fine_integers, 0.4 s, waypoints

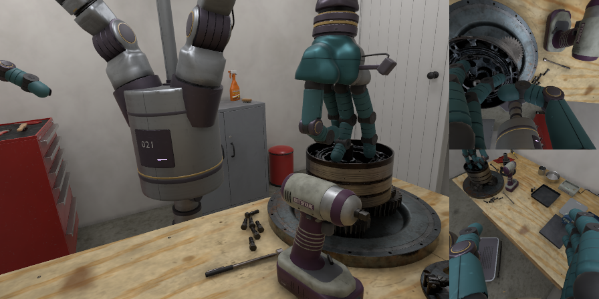R 644 -20 1242, 4 80 -60, 100 -3 3, 202, tips 0 -119 232, 37 116 235, 0 116 235, -37 116 235. L 372 584 1058, 14 -8 -99, 85 -51 16, 0, tips 0 -35 181, 37 -134 227, 0 -59 235, -37 -133 228. Camera 998 627 1265, -88 -37 -29, -37 93 -8
64423,-1997,124181,-16864,-16612,-8784,20170,0,-11903,23208,3685,11634,23473,0,11634,23473,-3685,11634,23473,37156,58386,105827,26112,14774,1314,0,0,-3454,18062,3685,-13356,22714,0,-5886,23540,-3685,-13293,22769

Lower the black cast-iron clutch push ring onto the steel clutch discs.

64393,-1921,124196,-16858,-16618,-8798,20170,0,-11900,23209,3685,11633,23473,0,11633,23474,-3685,11633,23474,36907,58520,105641,26041,14740,1352,0,0,-3424,18140,3685,-13430,22669,0,-5765,23698,-3685,-13488,22637
